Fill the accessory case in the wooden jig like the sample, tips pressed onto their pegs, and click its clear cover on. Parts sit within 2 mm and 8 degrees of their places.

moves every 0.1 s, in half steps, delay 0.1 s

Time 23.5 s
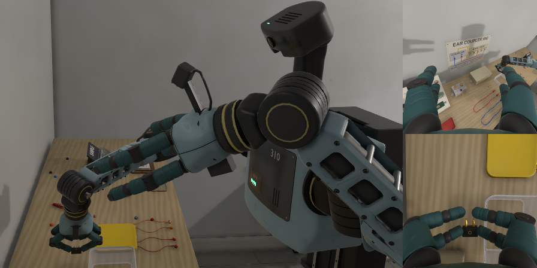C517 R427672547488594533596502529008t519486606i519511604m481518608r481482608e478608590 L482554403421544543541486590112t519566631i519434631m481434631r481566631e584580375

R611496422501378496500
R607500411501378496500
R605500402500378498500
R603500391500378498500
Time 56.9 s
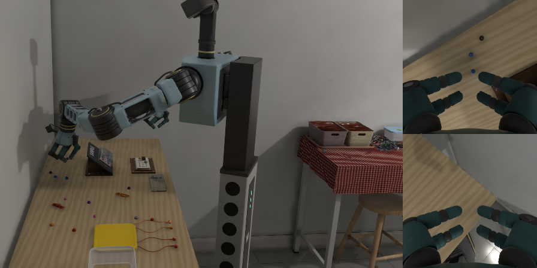C517 R449670839468591526564501576021t519481609i519518609m481518609r481482609e533587845 L374674708487599507532498595023t519520609i519481609m481481609r481519609e428612641

L493566513491486486500
R502500498 L496542507496492491500
L500522502498496498500
hold
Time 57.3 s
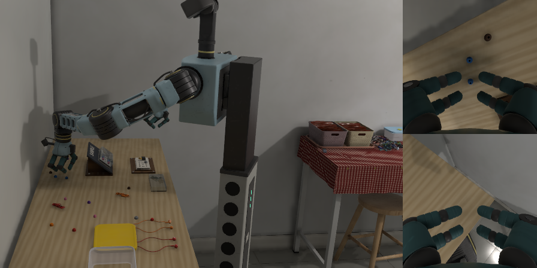C517 R449670840468591528566501575021t519481609i519518609m481518609r481482609e533587845 L372685711497600501525500597024t519520609i519480609m481480609r481520609e426615654

hold
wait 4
R499496496 L503498497
R499496494
hold
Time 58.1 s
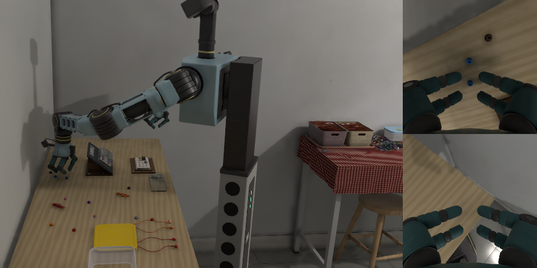C517 R449670840468591528566500575021t519481609i519518609m481518609r481482609e533587845 L372686711496600501525500597024t519520609i519480609m481480609r481520609e426615655

L501498496
hold
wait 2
L498504500
L495510503
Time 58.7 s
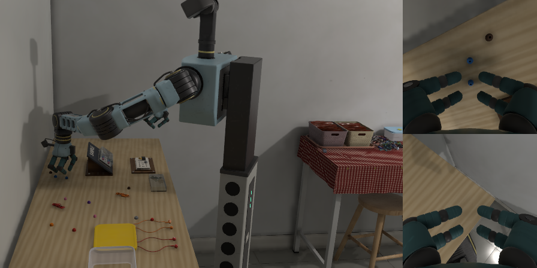C517 R449670839468591528566500575021t519481609i519518609m481518609r481482609e533587845 L372686710496600501525500597024t519520609i519480609m481480609r481520609e426615655

L493518505
L495524505
L498526502
L498526500
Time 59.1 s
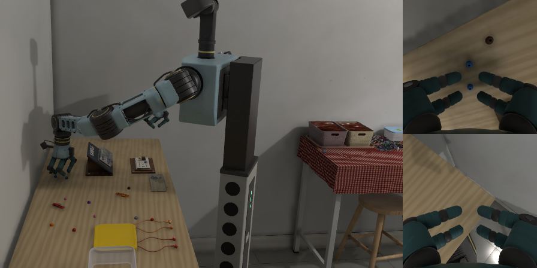C517 R449670839468591528566500575021t519481609i519518609m481518609r481482609e533587845 L371688711497600501525500597024t519520609i519480609m481480609r481520609e426616657

L500520498
L500514498
hold
hold
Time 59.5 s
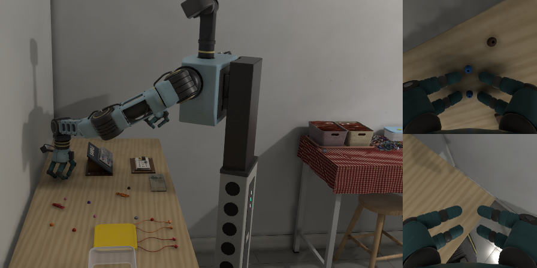C517 R449670839468591528566500575021t519481609i519518609m481518609r481482609e533587845 L371692711497600501525500597024t519520609i519480609m481480609r481520609e426617659

L502500498
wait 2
L502496498
L500494498r500501501
L500492498
hold
